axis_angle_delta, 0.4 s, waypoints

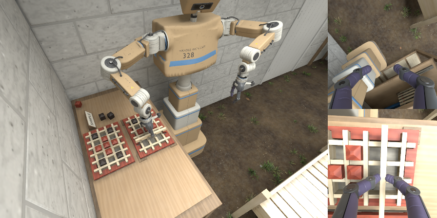R 322 -431 881, 1 14 -99, 100 2 1, 6, tips 0 -11 145, 0 12 146. L 368 143 977, 0 0 -100, 88 -47 0, 45, tips 0 31 146, 0 -31 146. Base. Camera 874 -635 1718, -61 32 -73, 45 89 1

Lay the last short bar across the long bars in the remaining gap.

right position: 0.5 0.2 -0.7; rotation: -0.08 -0.99 0.08 0.4; gripper: 0.0; thumb: 0.0 1.9 -1.0; index: 0.0 -2.7 -1.4
left position: -0.1 0.0 0.1; gripper: 4.5; thumb: 0.0 0.0 0.0; index: 0.0 0.0 0.0
base: 0.0 0.0 0.0
